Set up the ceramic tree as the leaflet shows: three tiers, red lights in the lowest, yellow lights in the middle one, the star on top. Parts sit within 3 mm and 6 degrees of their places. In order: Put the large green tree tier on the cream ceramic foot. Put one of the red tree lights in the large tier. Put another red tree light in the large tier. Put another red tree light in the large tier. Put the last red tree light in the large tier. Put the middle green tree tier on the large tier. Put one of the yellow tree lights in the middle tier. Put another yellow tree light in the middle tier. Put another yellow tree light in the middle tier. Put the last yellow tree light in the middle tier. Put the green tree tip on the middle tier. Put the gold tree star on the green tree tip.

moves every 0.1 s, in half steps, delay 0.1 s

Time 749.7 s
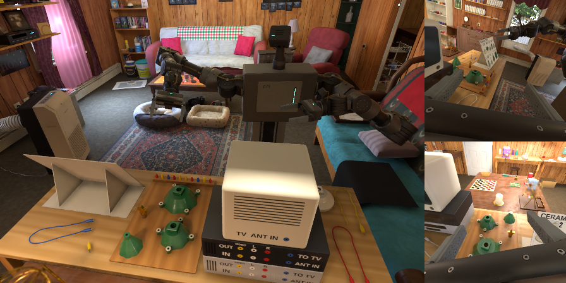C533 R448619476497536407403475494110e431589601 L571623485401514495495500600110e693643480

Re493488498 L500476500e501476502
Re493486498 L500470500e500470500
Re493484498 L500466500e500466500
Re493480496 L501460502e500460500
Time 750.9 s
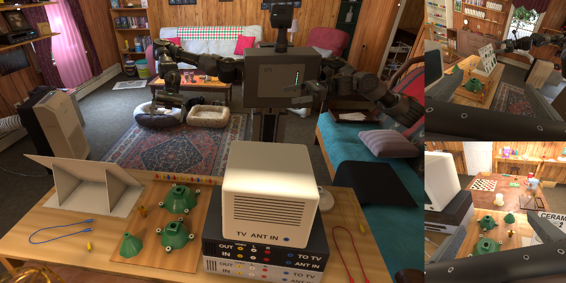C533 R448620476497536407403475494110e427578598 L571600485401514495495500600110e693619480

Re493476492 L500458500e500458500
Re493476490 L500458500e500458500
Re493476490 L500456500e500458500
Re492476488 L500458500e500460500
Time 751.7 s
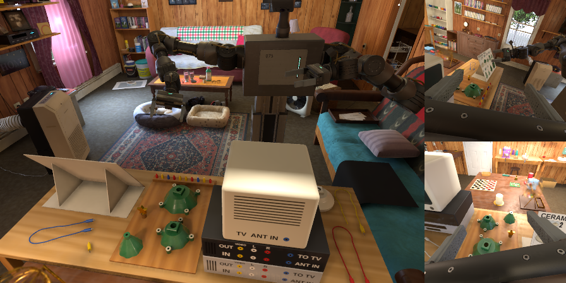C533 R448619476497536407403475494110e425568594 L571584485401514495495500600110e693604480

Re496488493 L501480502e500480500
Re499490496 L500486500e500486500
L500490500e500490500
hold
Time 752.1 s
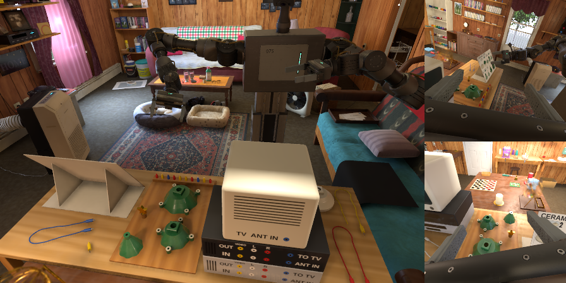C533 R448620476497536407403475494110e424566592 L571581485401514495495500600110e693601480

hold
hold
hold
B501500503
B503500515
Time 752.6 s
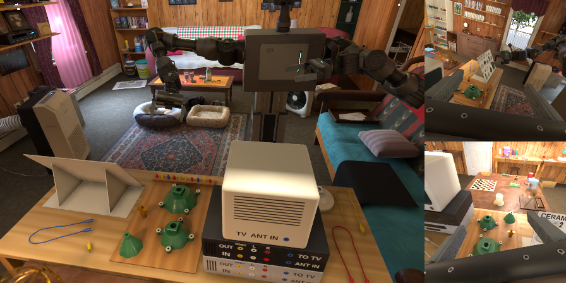C533 R448620476497536407403475494110e424566592 L571581485401514495495500600110e693601480

R500498500 B506500533
R503498497 L503500497 B509500551
R507498494 L507500494 B510501561
B511501563
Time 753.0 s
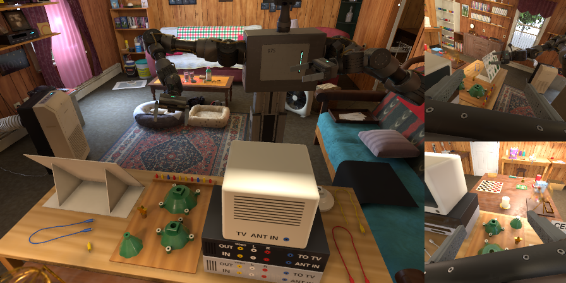C533 R459619461506536407404475484110e424566569 L580580482402514485484500599110e705601492

B510501554
R499500502 B507500538
R495500504 B503500521
R493500506
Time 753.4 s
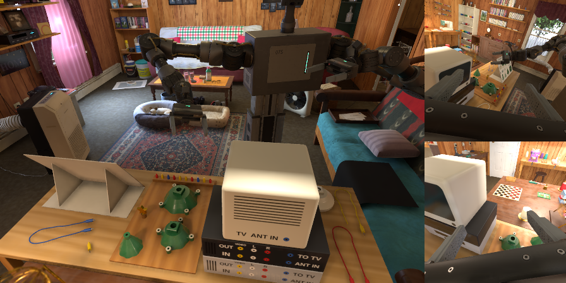C533 R478619441519537409408475471110e426566547 L595581478405513471471500596110e715601504

R493498506 L495498504
hold
hold
hold
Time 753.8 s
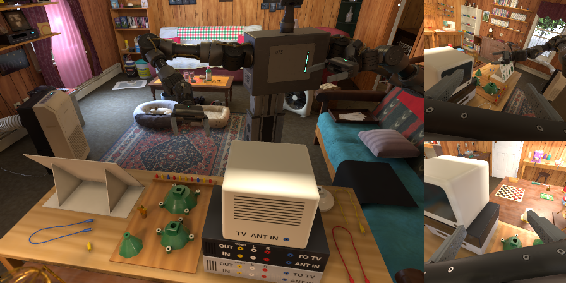C533 R478619441519536409408475470110e426566548 L594580479405514471470500596110e714601504

hold
hold
R495514504504504499460 L507490504
R489532503507510496460 L520478504
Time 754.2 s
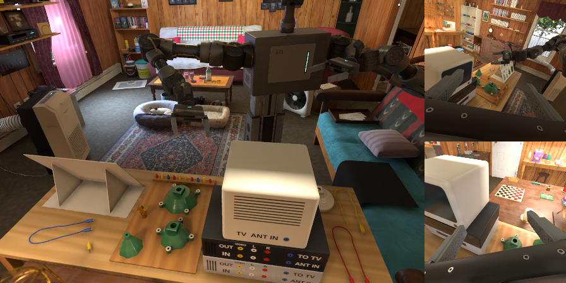C533 R478619441519536409408475471110e426566548 L595580479405514471471500596110e715601504

R481560506513518494460 L542460506
R474582510516524491460 L557444510
R469598514522530489500 L569430515
R465604515524532489500 L572424516
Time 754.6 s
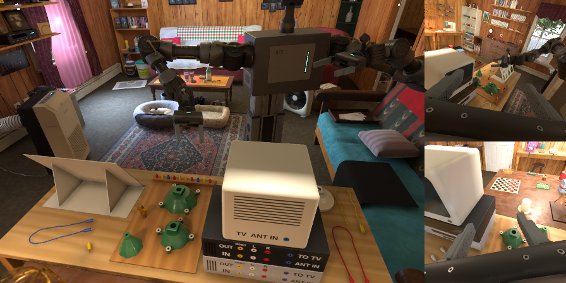C533 R474631442510543411404482480062e426569542 L603572480405514471470500596110e723593511

R463608515524534489500 L571424514
R465608515524534489500 L566432511
R465610515524534489500 L551446510
R465608515524534489500 L535464506
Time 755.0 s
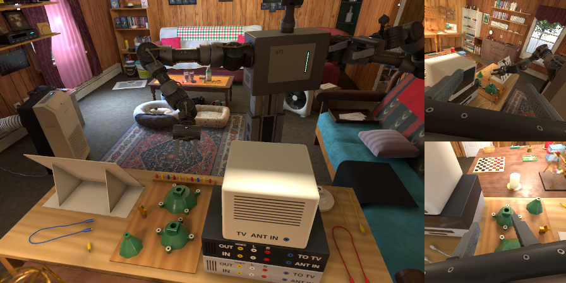C533 R467652445496556418400491500058e426575533 L616559483405514471470500595110e731585522

R465610517524534489500 L518482503
R466608519524532489500
R468604518524530489500
R470598517524530489500 L498500501
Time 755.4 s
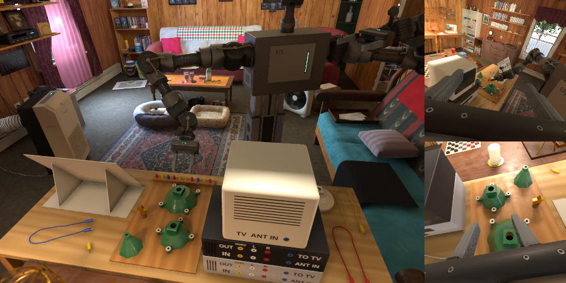C533 R461672448484569429402498520058e427583525 L619555483405514471471500596110e732584524

R477576513519524492500
R484552509513518494500
R492526507
hold
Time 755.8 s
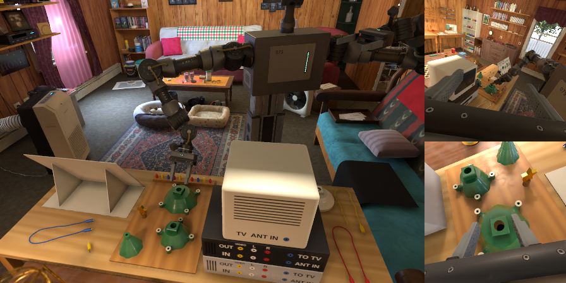C533 R456686450479577440406500534058e429587520 L619555483405514471470500596110e732584523

hold
hold
hold
R498514494
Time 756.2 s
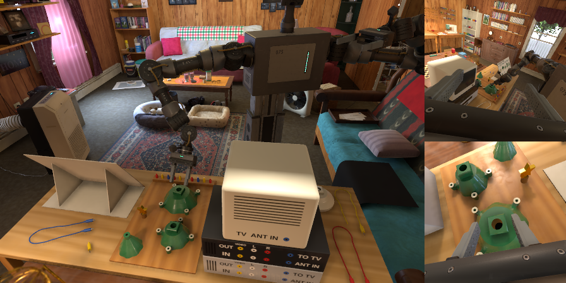C533 R456686451478577440406500534058e429587520 L619555483405514471471500596110e732584523

R497526490
R497536489
R498534492
R498530494
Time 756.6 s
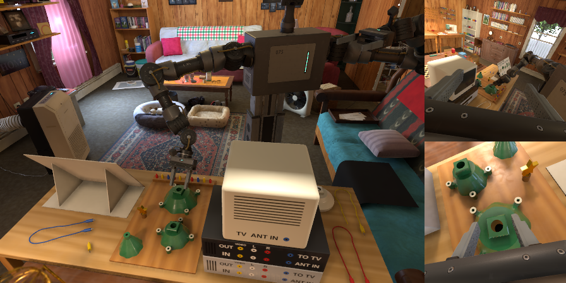C533 R456692449478577440406500534058e430591517 L619555483405514471470500596110e732584523

R501524498501500502500
R500516500
R501512502
hold
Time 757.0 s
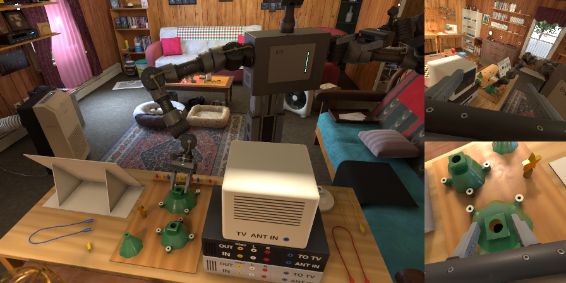C533 R456695449478577440406499534058e431593516 L619555483405514471471500596110e732584523

R500502500
hold
hold
R500500500500500500470
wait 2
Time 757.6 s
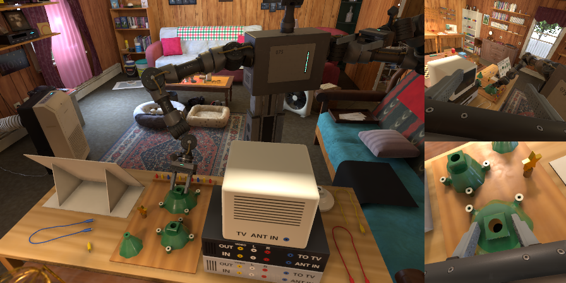C533 R456696449478577440406499534047e431594515 L619555483405514471471500596110e732584523

hold
hold
hold
R500490500
R502474499
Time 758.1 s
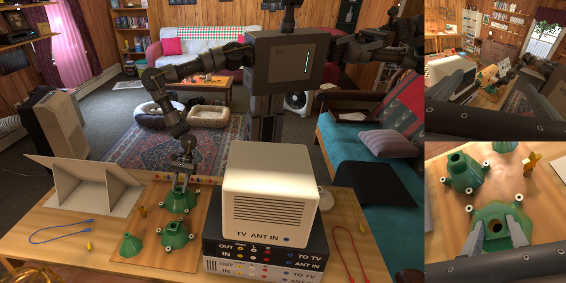C533 R456696449478577441406499534040e431593516 L619555483405514471471500596110e732584523

R517452501499494498500
R543432506499482498500
R569430515500470500500
R586446516500462500500
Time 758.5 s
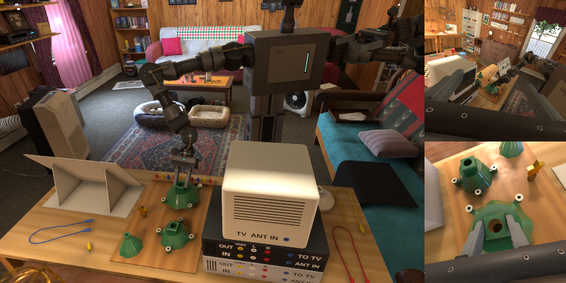C533 R462685450484578439403500525040e429588519 L619555483405514471471500596110e732584523

R598468519500458500500
R599482516500458500500
R601488518500458500500
R603488517499456498500
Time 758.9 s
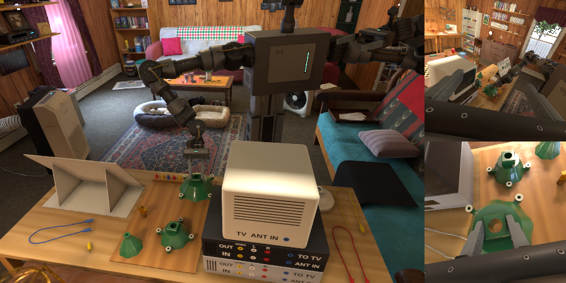C533 R481681453501578437400499498040e429588519 L619555483405514471471500596110e732584523

R603486517499456498500e510512476
R603484515499456498500
R604484513500456500500
R604488513500456500500
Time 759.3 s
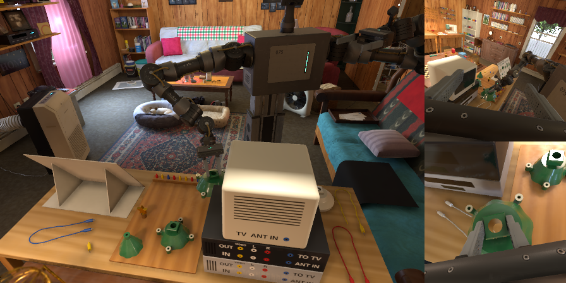C533 R500678455519578440405500470040e431591514 L619555483405514471471500596110e732584523

R605488510500458500500
R605486510499458498500
R607484508499458498500
R608484505500456500500
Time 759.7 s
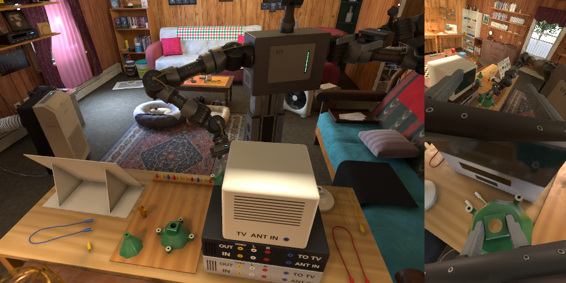C533 R520676457535578448417500445040e436596505 L619555483405514471470500596110e732584523

R609486501500456500500e546518425
R610486498500456500500e555514419
R611486494500456500500e563512416
R612484491500456500500e571512416
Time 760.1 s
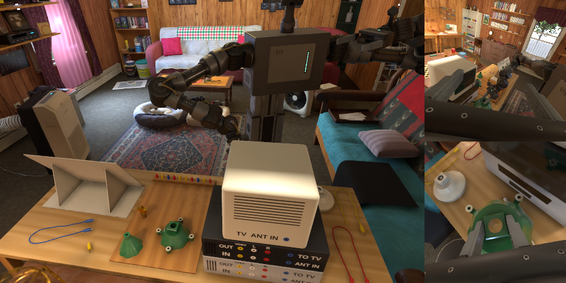C533 R541674456548578460436500423040e446599490 L619555483405514471470500596110e732583523

R614484489500458500500e577510416
R611484487499458498500e583504421
R609488488499458498500e584502427
R603496488500458500500e586500432
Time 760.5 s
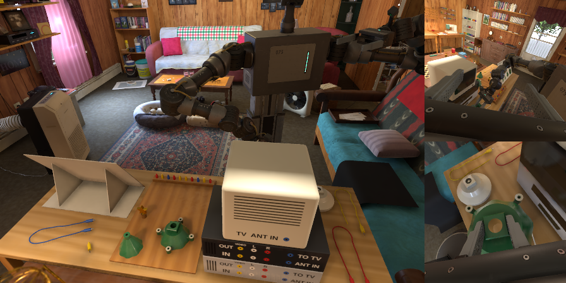C533 R562672453558578475460501408040e460600475 L619555483405514471470500596110e732584523

R596508492500458500500e585504441
R582520494500460500500
R560528499499466498500
R538530501499474498500
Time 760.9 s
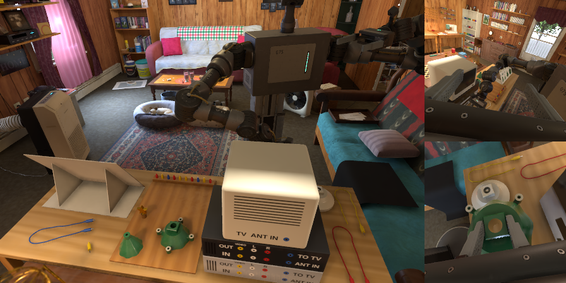C533 R578675452562578491485501401040e475602465 L619555483405514471470500596110e732584523

R518524503500484500500
hold
hold
hold
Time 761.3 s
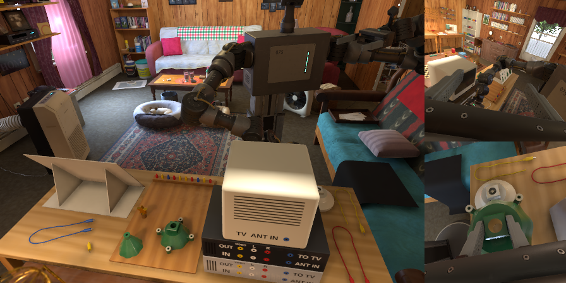C533 R581678452563578496492501400040e479604464 L619555483405514471471500596110e732584523

R500498500
hold
R510498499499500498500
R531498499
R552498499
R564500497
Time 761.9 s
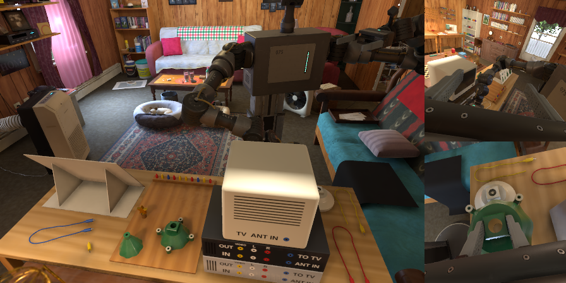C533 R584679452563577496493501400040e483605462 L619555483405514471471500596110e732584523

R566500497498500501500
R566500497
R564500497
R561500496
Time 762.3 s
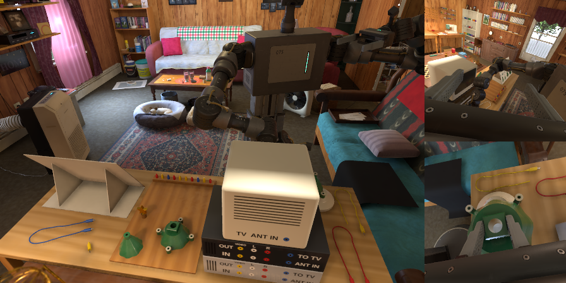C533 R596679451563578496493500400040e495607458 L619555483405514471470500596110e732584523

R556500498499502498500
R549500498
R537502499
R525504501
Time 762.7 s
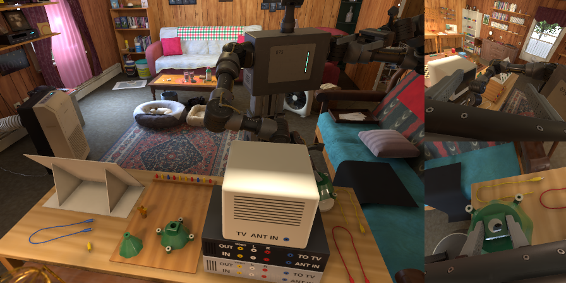C533 R607680450563577495492500400040e503609457 L619555483405514471470500596110e732584523

R513506500
R506508500
R500510500
R500510500
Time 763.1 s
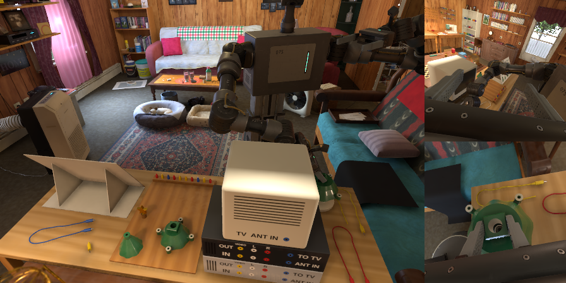C533 R610681450563577495492500400040e506610457 L619555483405514471471500596110e732584523

R498512501
R498514501
R499518502
R500520500
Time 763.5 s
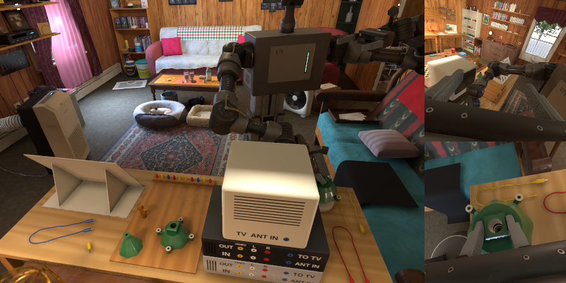C533 R609684450563577495492500400040e506612458 L619555483405514471471500596110e732584523

R500516500
hold
hold
R500502500500500500518
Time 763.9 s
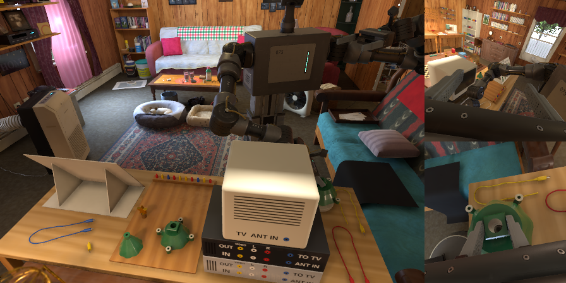C533 R610687450564577495492500400040e506613458 L619555483405514471471500596110e732584523

hold
hold
hold
R499496502
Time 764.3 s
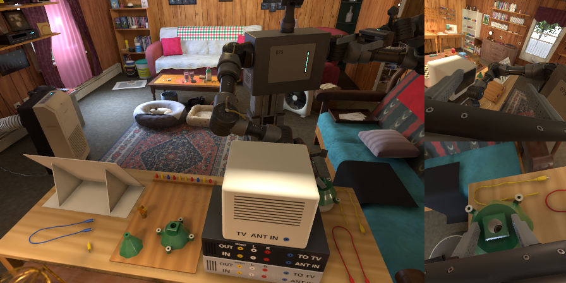C533 R610687450564577495492500400058e506614458 L619555483405514471471500596110e732584523

R499482502
R490468503
R458468506500506500500
R419478514501514502500e421480509
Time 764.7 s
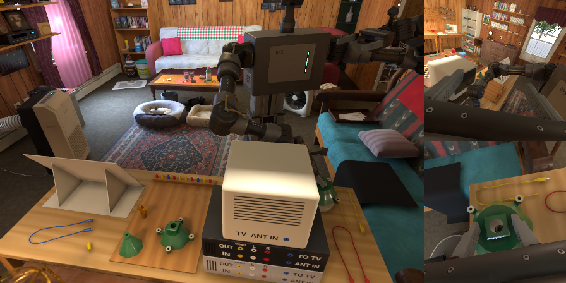C533 R609683450564577495492500400058e503611458 L619555483405514471471500596110e732584523

R387496521501518502500
R380506524501520502500
R376514525501520502500
R376516525501520502500
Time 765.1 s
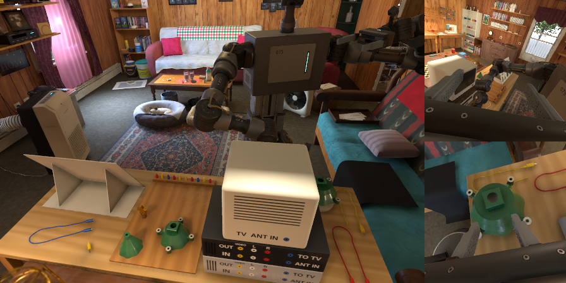C533 R588682454561578487480500402058e483610464 L619555483405514471471500596110e732584523

R376516525501520502500 L502500499
R378516524501520502500
R376516525501520502500e395486573
R376516525502520501500e398480579
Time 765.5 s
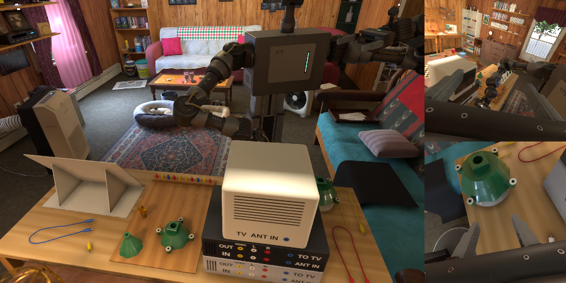C533 R565685459558579479467500406058e462610477 L619555483405513471471500596110e732584524

R376516525502522501500e403478586
R376516525501522502500e410474590
R374516525501522502500
R374514525501520502500
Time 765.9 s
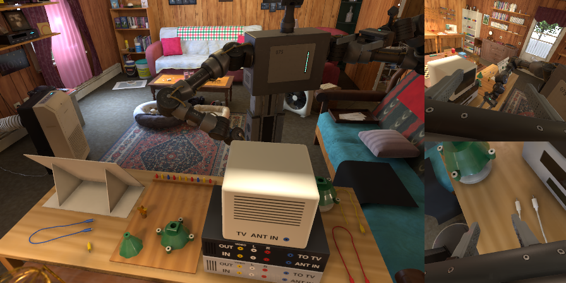C533 R542688464554580472454500411058e445605494 L619555483405514471471500596110e732584524

R374516525501520502500
R373516523501520502500
R373516523501520502500
R376514525501520502500
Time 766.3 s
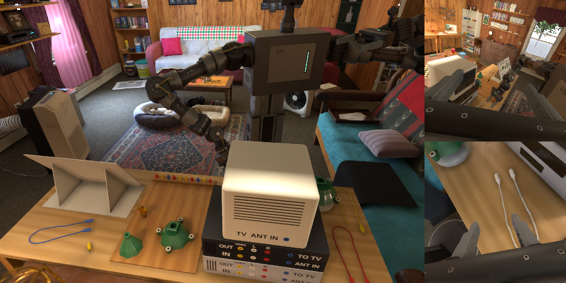C533 R518691469549580466443500418058e434596511 L619555483405514471471500596110e732584524

R378514524501520502500
R388514523501520502500
R409512517500516500500
R437508513500510500500
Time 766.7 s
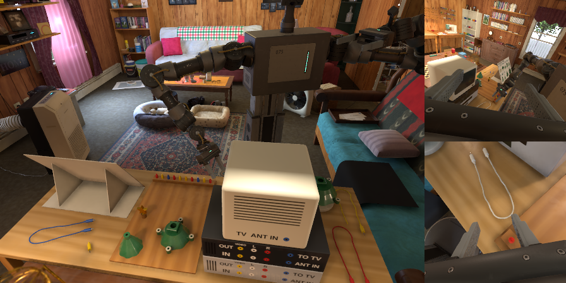C533 R496694474543581460433500426058e429588521 L619555483405514471471500596110e732584524

R468504505
R488502502501502502500
R500500500
hold
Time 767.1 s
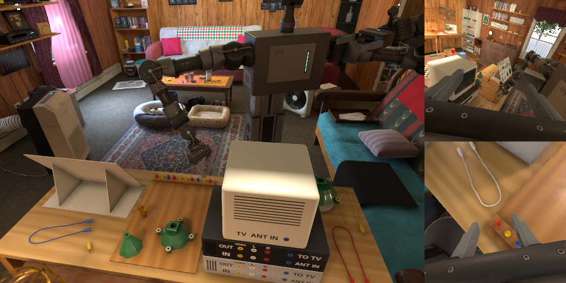C533 R490694475542581459430500428058e428587523 L619555483405514471471500596110e732584524

hold
R500500500500500500464
hold
hold
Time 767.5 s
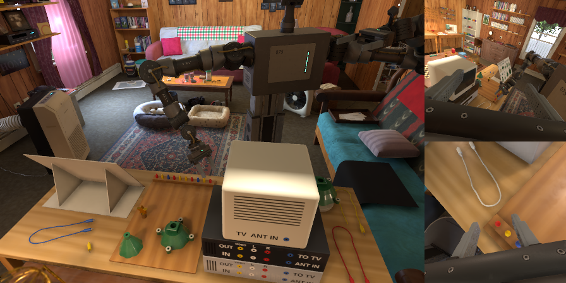C533 R490694475542581459430500428048e428587523 L619555483405514471471500596110e732583524

hold
hold
hold
R502506499
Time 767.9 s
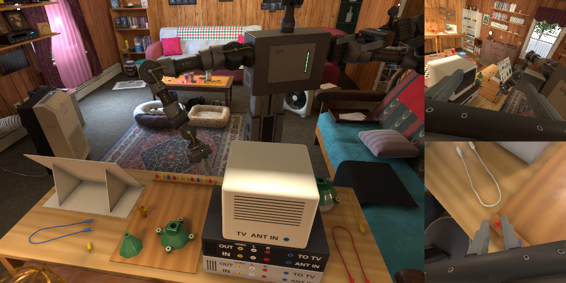C533 R490694475542581459430500428022e428587523 L619555483405514471471500596110e732583524

R507518494499502498500
R508528491
R508532491
R505532494
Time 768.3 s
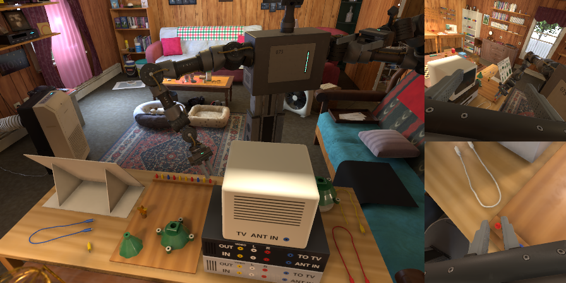C533 R491699474542581459430500429022e429591520 L619555483405514471470500596110e732583524

R503530497
R502524499
R501520502
R500514500
